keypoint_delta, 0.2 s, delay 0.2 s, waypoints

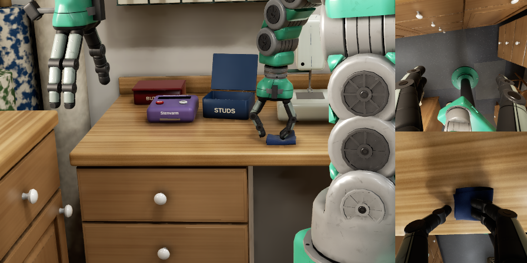R 177 503 1572, -5 100 1, 99 5 -14, 36, tips 0 -27 146, 12 26 146, -12 26 146. L -182 219 949, 0 100 0, 27 0 96, 126, tips 0 75 145, 12 -74 147, -12 -74 147. Camera 530, -1 30 95, 100 4 0

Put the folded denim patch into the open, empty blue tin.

R500506492494500491504500504t500499499i500500500m500500500 L500500500
